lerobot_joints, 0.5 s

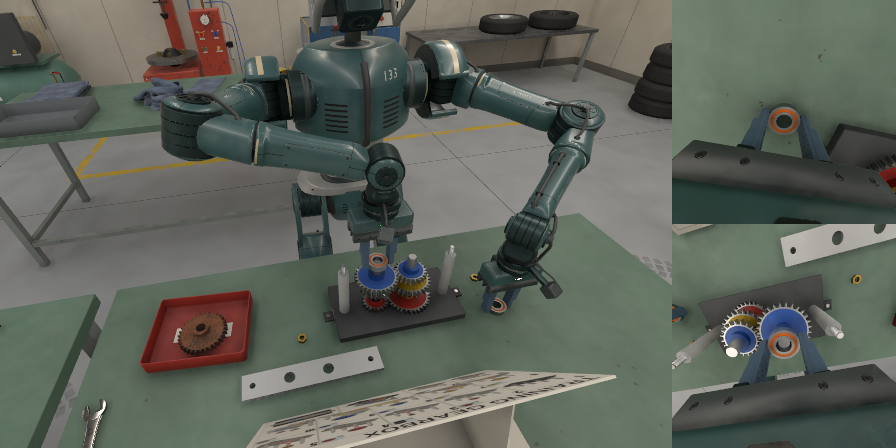R joints 103 22 -107 106 -81 76 80, 405 -47 957, 0 -1 -100, 1 -100 1, 40. L joints 79 44 -103 94 81 -70 -128, 468 215 814, 0 -2 -100, 0 -100 2, 40. Torso joints 400. Base. Camera 873 -216 1443, -77 14 -62, 21 98 -3
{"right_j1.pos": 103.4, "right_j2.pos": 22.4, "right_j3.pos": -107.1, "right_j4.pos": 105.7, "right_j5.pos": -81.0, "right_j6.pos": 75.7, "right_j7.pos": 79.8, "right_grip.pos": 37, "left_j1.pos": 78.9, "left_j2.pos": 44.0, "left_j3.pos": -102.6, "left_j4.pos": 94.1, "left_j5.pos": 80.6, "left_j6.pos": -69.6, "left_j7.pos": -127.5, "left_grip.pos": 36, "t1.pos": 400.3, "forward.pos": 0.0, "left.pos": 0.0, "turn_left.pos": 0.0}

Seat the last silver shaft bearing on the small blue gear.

{"right_j1.pos": 103.0, "right_j2.pos": 22.4, "right_j3.pos": -107.5, "right_j4.pos": 105.9, "right_j5.pos": -81.5, "right_j6.pos": 75.2, "right_j7.pos": 80.1, "right_grip.pos": 50, "left_j1.pos": 79.0, "left_j2.pos": 44.2, "left_j3.pos": -102.6, "left_j4.pos": 94.4, "left_j5.pos": 80.5, "left_j6.pos": -69.6, "left_j7.pos": -127.4, "left_grip.pos": 28, "t1.pos": 399.9, "forward.pos": -0.1, "left.pos": -0.1, "turn_left.pos": 0.0}
